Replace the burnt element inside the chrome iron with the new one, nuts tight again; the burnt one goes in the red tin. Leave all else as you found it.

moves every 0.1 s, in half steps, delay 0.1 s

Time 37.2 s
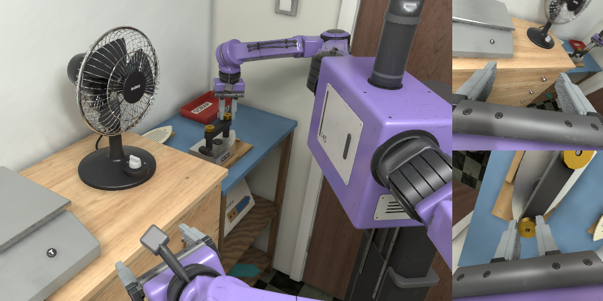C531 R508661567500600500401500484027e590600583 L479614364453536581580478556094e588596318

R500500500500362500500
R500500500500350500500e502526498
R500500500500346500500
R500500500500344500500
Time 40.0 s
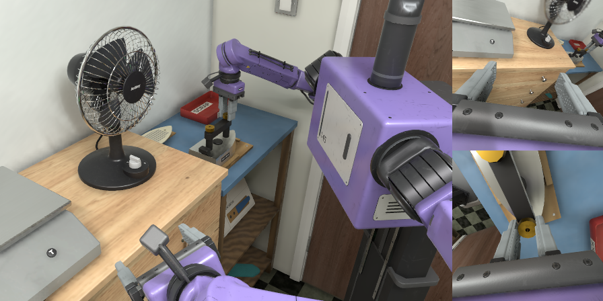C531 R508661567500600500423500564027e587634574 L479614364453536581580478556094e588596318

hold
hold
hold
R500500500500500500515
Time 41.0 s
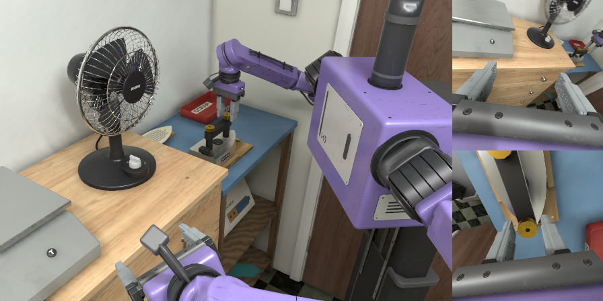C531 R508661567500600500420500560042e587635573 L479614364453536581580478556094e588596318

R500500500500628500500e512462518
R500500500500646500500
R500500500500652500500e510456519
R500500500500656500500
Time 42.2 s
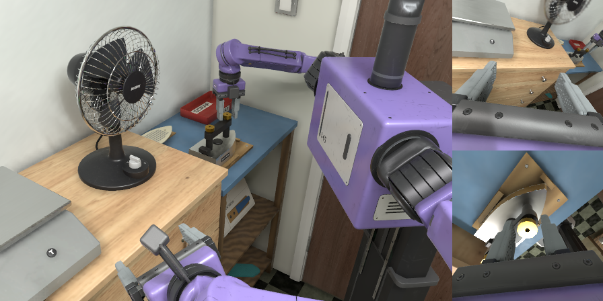C531 R508661567500600500596500528042e590617580 L479614365453536581580478556094e588596318

R500500500500656500500e501470506
R500500500500656500500
R500500500500656500500
R500500500500656500500
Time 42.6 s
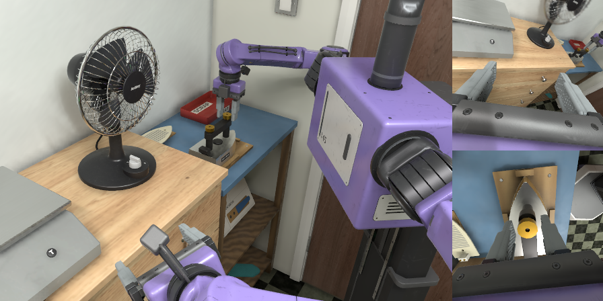C531 R508661567500600500585500448042e591612581 L479614364453536581580478556094e588596318

R500500500500658500500e499472504
R500500500500658500500
R500500500500656500500
R500500500500656500500
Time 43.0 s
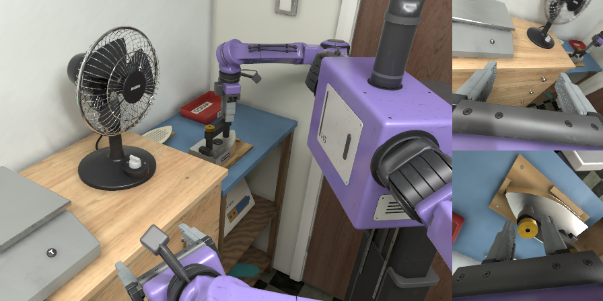C531 R508661567500600500518500402042e591607582 L479614364453536581580478556094e588596318

R500500500500656500500e496476503
R500500500500656500500
R500498500500656500500
R500500500500650500500
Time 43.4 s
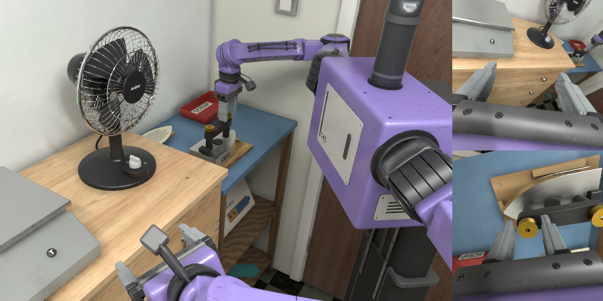C531 R508661567500600501439500420042e591603582 L479614364453536581580478556094e588596318

R500500500498620500500
R500500500500580500500
R500500500500544500500
hold
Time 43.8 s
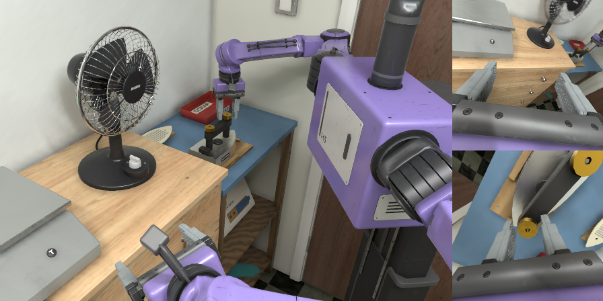C531 R508661567500600500403500477042e590599583 L479614364453536581580478556094e588596318

hold
R500500500500502500460
R500500500500500500460
R500500500500500500473
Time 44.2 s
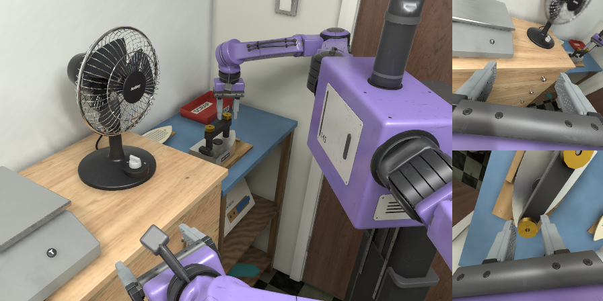C531 R508661567500600500401501486027e590599583 L479614364453536581580478556094e588596318

hold
R500500500500492500500
R500500500500452500500
R500500500500408500500e506522499
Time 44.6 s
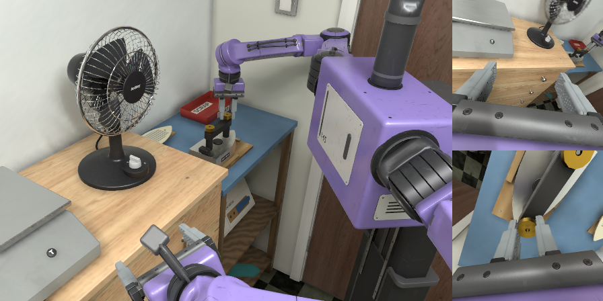C531 R508661567500600500401501484027e590599583 L479614364453536581580478556094e588596318

R500500500500372500500
R500500500500354500500
R502500500500348500500
R502500500500344500500
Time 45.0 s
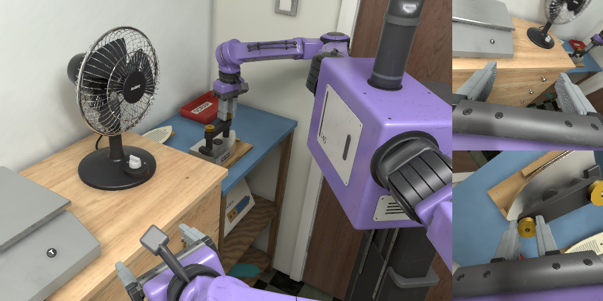C531 R508661567500600501431500428027e590602582 L479614364453536581580478556094e588596318

R502500500500344500500
R500500500500342500500e501530496
R500500500500344500500
R500500500500344500500
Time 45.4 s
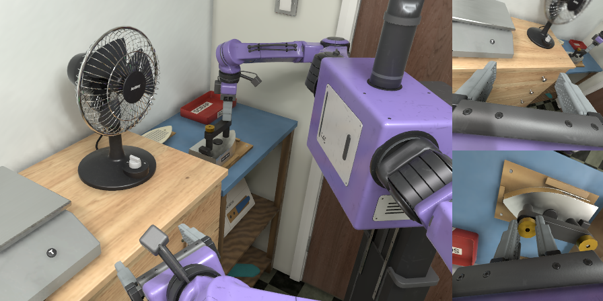C531 R508661567500600500507500400027e591606582 L478614364453536581580478556094e588596318

R500500500500344500500e497532494
R500500500500342498500
R500500500500342500500
R502500500500342500500e497534493
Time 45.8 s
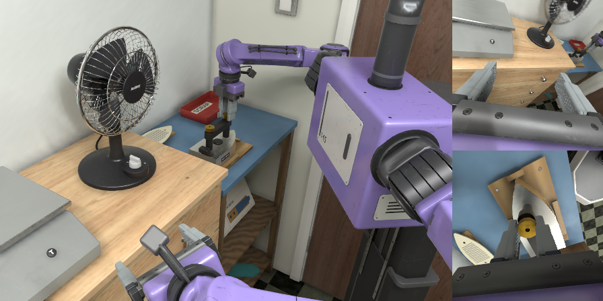C531 R508661567500600500579500438027e591611581 L479614364454536581580478556094e588596318

R500500500500344500500
R500500500500344500500
R500500500500344500500e494536491
R500500500500344500500
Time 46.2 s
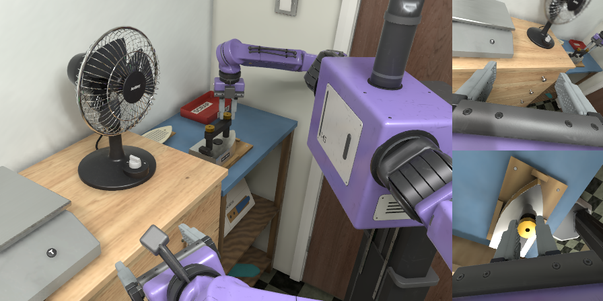C531 R508661567500600500599500517027e591616580 L479614365454536581580478556094e588596318

R500500500500344500500
R500500500500342500500e494540489
R500500500500342500500
R500500500500342500500e491546485
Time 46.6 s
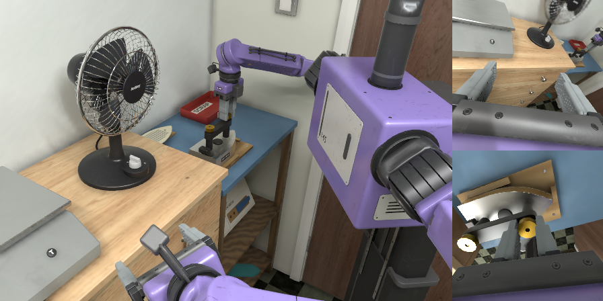C531 R508661567500600500554500584027e590621579 L479614365454536581580478556094e588596318

R500500500500344500500
R500500500500344500500e488548482
R500500500500344500500
R500500500500350500500
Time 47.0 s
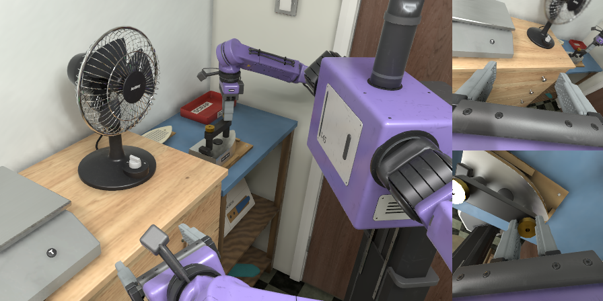C531 R508661567500600500474500597027e589628577 L478614365453536581580478556094e588596318

R500500500500382500500
R500500500500420500500e491528485
R500500500500456500500
hold
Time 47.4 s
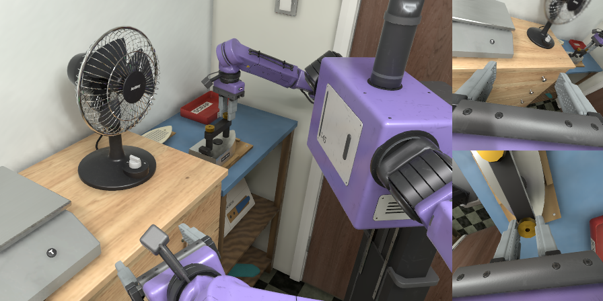C531 R508661567501600500423500564027e587633574 L479614364453536581580478556094e588596318

hold
hold
hold
R500500500500500500515
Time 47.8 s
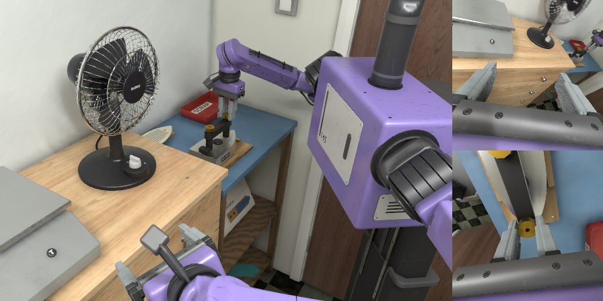C531 R508661567501600500420500559027e586635573 L479614364453536581580478556094e588596318

hold
hold
hold
R500500500500508500500
R500500500500546500500
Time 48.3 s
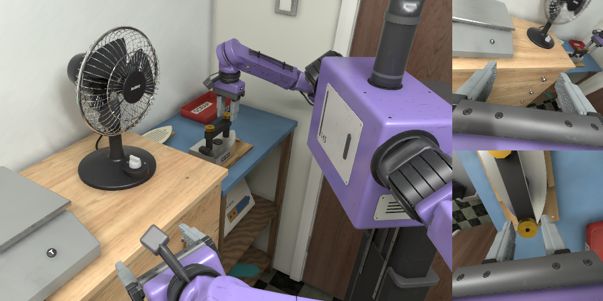C531 R508661567501600500420500559042e586635573 L479614364453536581580478556094e588596318

R500500500500592500500
R500500500500628500500e512460518
R500500500500646500500
R500498500500652500500
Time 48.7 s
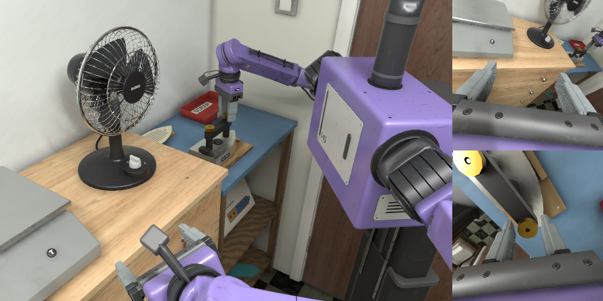C531 R508661567501600500454500589042e588631575 L479614364453536581580478556094e588596318

R500500500500656500500e511458516
R500498500502656500500
R500500498502656500500
R500500498500656500500e507460513
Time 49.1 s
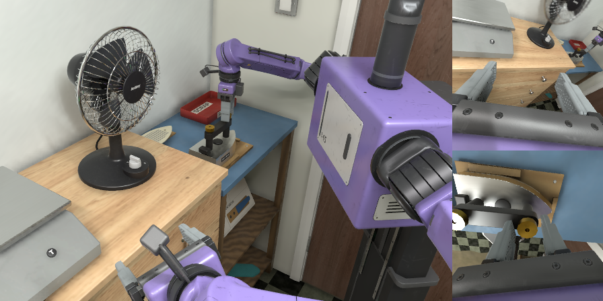C531 R508661567500600500535500594042e589624578 L479614364453536581580478556094e588596318

R500500500500656500500
R500500500500656500500
R500500500500656500500e501466508
R500500500500656500500
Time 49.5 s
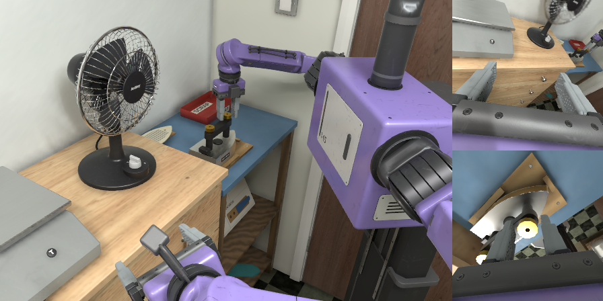C531 R508661567500600500593500538042e590618580 L479614364453536581580478556094e588596318

R500500500500656500500
R500500500500656500500e501470506
R500500500500656500500
R500498500500656500500
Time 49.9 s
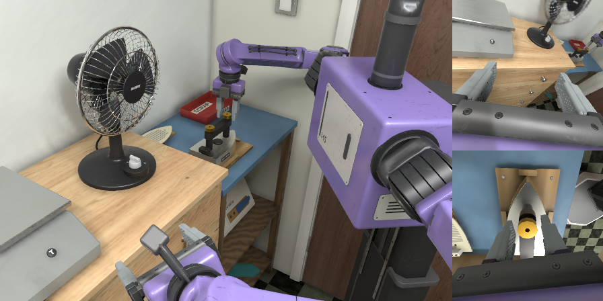C531 R508661567500600500590500457042e591612581 L479614364453536581580478556094e588596318

R500498500500656500500
R500500500500656500500e501474504
R500500500500658500500
R500500500500658500500
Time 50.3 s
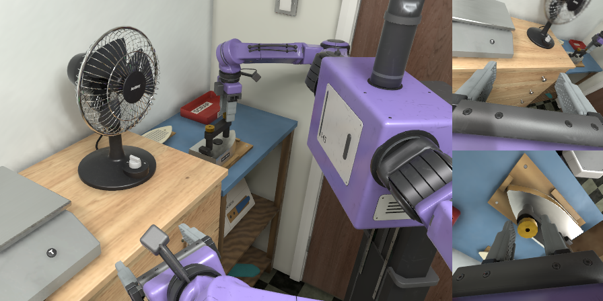C531 R508661567500600500529500404042e591608582 L479614364453536581580478556094e588596318

R500500500500656500500
R500500500500656500500
R500500500500656500500e498478502
R500500500500656500500
